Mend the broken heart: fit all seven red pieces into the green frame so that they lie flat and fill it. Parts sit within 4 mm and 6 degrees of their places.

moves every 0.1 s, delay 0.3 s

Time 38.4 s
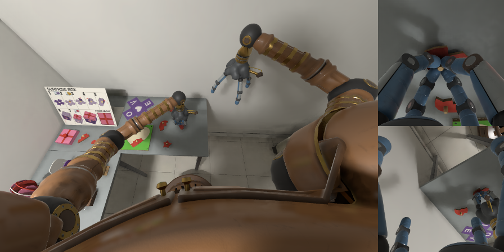C561 R560641392500600500402500481195t500390679i609500679m500609679r391500679e639585325 L482713376500600500563500422008t500513679i514500679m500486679r487500679e404642306

L500492499
hold
hold
L493498496500510500500e492494503
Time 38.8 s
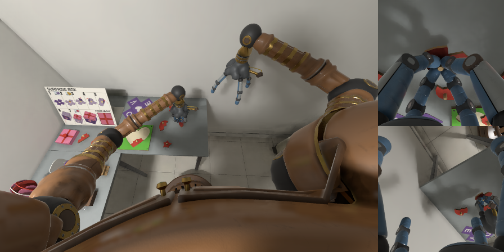C561 R560641392500600500402500481195t500390679i609500679m500609679r391500679e639585326 L483704376500600500563500422008t500513679i514500679m500486679r487500679e403640308

L486497493500521500500e483490502
L479496492500529500500e477489500
L476495490500536500500e474486499
L472494489500543500500e469482499
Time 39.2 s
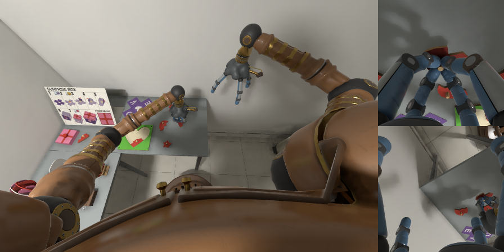C561 R560641392500600500402500481195t500390679i609500679m500609679r391500679e639585325 L479703375500600500550500413008t500513679i514500679m500486679r487500679e399638308

L469494488499547500500e466479499
L468495488499548500500e466477498
L468496488499549500500e467475497
L468497487499548500500e469474497
